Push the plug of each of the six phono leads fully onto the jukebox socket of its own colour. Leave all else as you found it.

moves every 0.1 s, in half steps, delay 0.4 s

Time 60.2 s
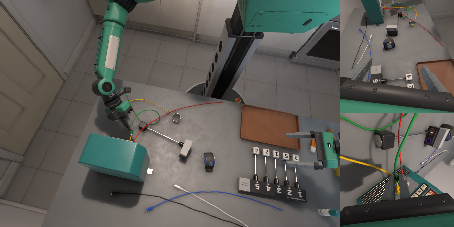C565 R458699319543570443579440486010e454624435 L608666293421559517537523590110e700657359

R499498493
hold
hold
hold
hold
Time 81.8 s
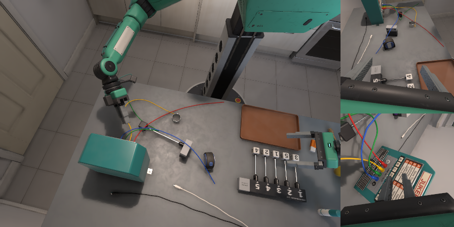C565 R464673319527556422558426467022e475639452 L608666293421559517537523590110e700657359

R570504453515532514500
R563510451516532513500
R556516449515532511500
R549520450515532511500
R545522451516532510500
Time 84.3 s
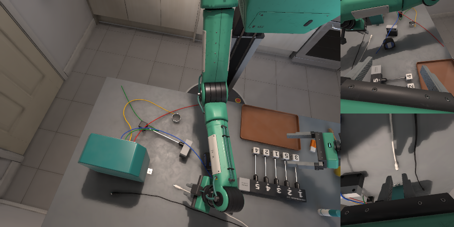C565 R518705260453587518463500407022e544655344 L608666293421559517537523590110e701657359

hold
hold
hold
hold
R497498503
hold
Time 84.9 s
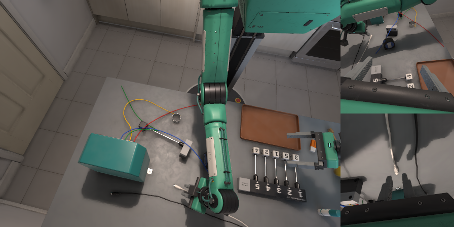C565 R517708260454587518462499408022e543655344 L608666293421559517537523590110e701657359

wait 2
R491518508
R482538513502500499500
R479542515
R482534513
R485526510500502500500
R488516508
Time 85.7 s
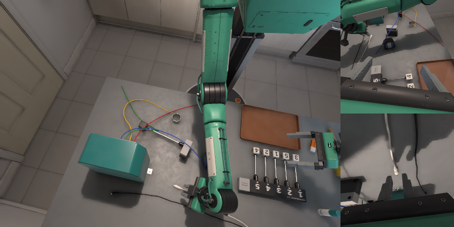C565 R515711261454587519462500408022e542656345 L609666293421559517537523590110e701657359

R493508504
hold
hold
hold
R500500503500500500478
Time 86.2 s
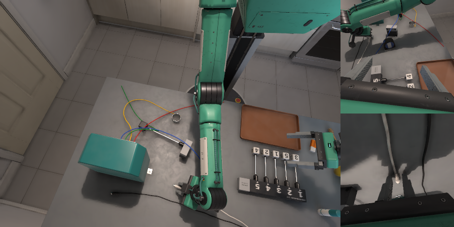C565 R511719263455587520461501408021e540656345 L608666293421559517537523590110e701657359

hold
hold
hold
R501488502
R503468500
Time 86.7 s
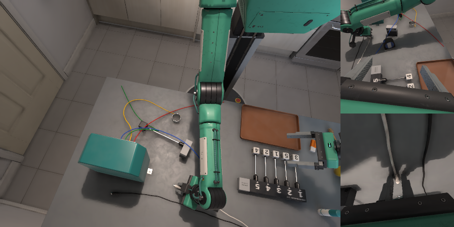C565 R511719263455587520461500408010e540657345 L608666293421559517537523590110e701657359

R503456500502494499500
R500456503504486499500
R498460504509478498500
R495466507512470498500
R492472506512468498500
R491474508512468498500e475506508
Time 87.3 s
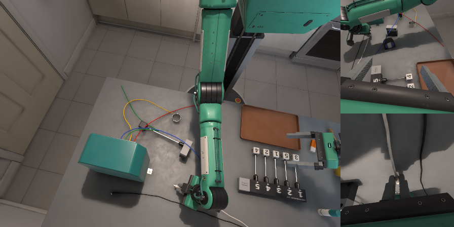C565 R512713263455587519464502407010e541658347 L608666293421559517537523590110e701657359

R488474510513468500500
R485476513513468500500
R483476511513466500500
R482478513511466501500
R482478516513468502500
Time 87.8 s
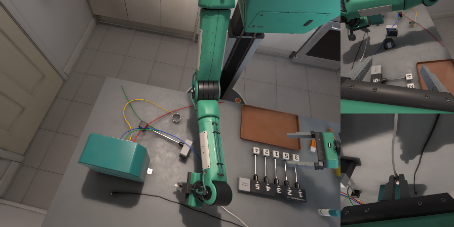C565 R510704265451586515492512401010e536660351 L608666293421559517537523590110e701657359

R482478518513468502500
R480480523511468504500
R478480524511468504500
R478480527512468505500
R478482529511468507500
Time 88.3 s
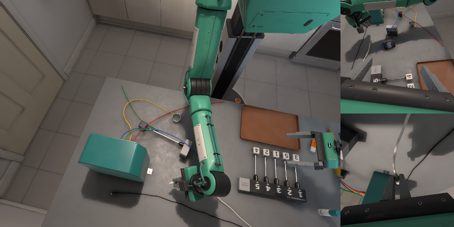C565 R506698268446584509523525406010e528663357 L608666293421559517537523590110e701657359

R480486535511468507500
R481488542509466508500
R485492547509466508500
R489496552509468508500
R490500556508468509500e450502561
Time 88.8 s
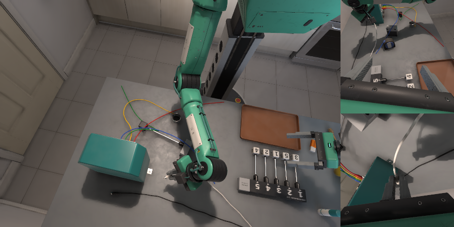C565 R500693275441581500549536421010e517667367 L608666293421559517537523590110e701657359

R492504562508468509500e445500568
R490508569508468509500e444496576
R488512576506468510500
R477514580506468510500
R461516583506470510500
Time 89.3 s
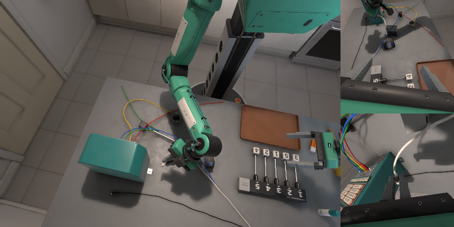C565 R497692289437576486568547444010e503668386 L608666293421559517537523590110e701657359

R444516576503474510500
R431514561502478509500
R427510544504480507500e426440558
R430510526502484506500e436444539
R439508505501490504500
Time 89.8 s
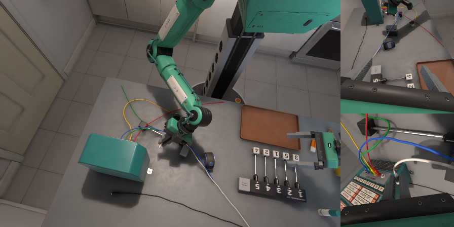C565 R490696310436571472576557470010e485661413 L608666293421559517537523590110e700657359

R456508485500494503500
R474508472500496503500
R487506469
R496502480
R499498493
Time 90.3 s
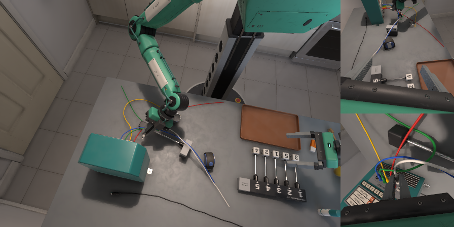C565 R472700317437568463577562482010e471649422 L608666293421559517537523590110e700657359

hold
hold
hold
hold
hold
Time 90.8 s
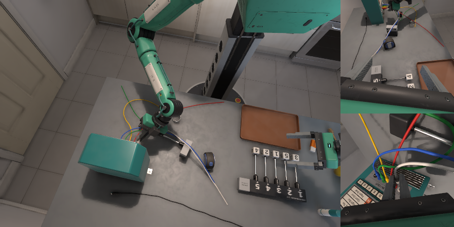C565 R469701311437568463576563483010e471650418 L608666293421559517537523590110e700657359

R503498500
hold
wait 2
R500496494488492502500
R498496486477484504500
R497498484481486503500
